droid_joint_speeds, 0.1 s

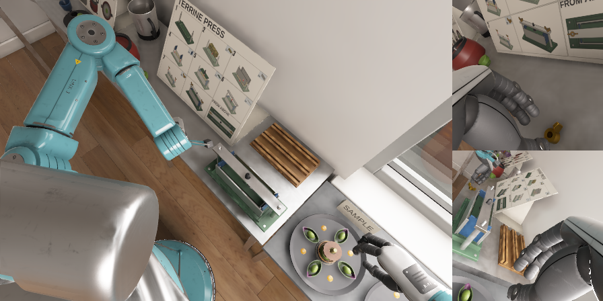R joints 74 78 -48 101 127 -70 -51, 479 -315 205, 9 26 -96, 34 90 28, 17, tips 15 31 125, 24 62 126, 6 63 125. L joints 117 38 -122 135 70 -101 161, 406 239 50, 0 0 -100, -45 -89 0, 27, tips 15 -26 124, 24 -68 126, 7 -68 125. Torso joints 216. Base. Camera 233 -136 788, 31 31 -90, 73 -68 2

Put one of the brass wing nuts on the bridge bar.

[0.00, -0.01, 0.00, -0.01, -0.01, 0.00, 0.00, 0.82, 0.000, 0.000, 0.000, 0.000, 0.000, 0.000, 0.000, 0.000, 0.000, -0.29, -0.10, -0.11, -0.19, -0.23, 0.07, 0.15, 0.71, 0.000, 0.000, 0.000, 0.000, 0.000, 0.000, 0.000, 0.000, 0.000, 0.000, 0.000, 0.000, 0.00]
